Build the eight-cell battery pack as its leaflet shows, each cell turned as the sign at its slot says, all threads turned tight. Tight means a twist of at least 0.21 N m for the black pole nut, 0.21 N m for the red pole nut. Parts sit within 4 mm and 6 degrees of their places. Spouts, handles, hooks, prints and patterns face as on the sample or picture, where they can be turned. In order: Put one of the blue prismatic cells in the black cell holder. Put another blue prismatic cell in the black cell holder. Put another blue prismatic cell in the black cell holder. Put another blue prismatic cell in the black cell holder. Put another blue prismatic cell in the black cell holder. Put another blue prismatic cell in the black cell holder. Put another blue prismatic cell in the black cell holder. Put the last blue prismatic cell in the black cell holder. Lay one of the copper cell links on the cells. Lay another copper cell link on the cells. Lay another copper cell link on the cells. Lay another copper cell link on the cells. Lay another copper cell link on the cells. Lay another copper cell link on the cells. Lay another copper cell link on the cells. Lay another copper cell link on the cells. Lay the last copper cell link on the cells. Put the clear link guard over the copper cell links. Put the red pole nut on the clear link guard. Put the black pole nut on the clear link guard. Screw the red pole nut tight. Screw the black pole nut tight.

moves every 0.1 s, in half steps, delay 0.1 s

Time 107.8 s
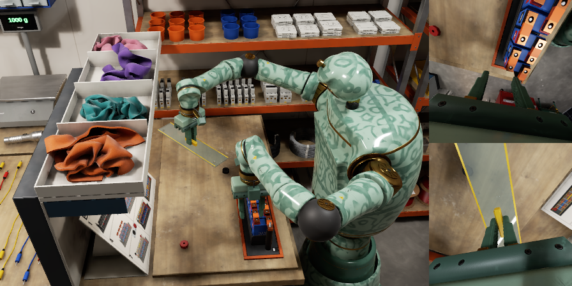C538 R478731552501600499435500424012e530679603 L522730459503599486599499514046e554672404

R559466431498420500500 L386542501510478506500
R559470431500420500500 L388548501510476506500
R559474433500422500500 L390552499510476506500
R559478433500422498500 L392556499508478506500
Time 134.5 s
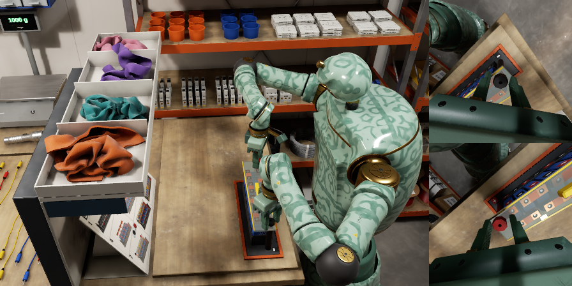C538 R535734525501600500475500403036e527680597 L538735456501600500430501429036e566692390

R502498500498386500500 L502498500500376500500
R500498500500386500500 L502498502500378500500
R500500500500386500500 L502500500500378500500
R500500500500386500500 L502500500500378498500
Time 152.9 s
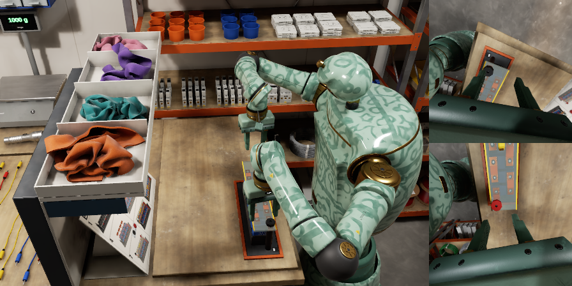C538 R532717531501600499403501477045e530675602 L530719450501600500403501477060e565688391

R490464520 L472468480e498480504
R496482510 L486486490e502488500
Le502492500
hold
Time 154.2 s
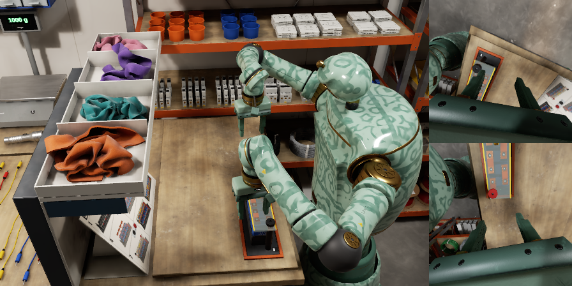C538 R530709535501600500403501477060e533670606 L524712445501600500403501477060e565682392

done
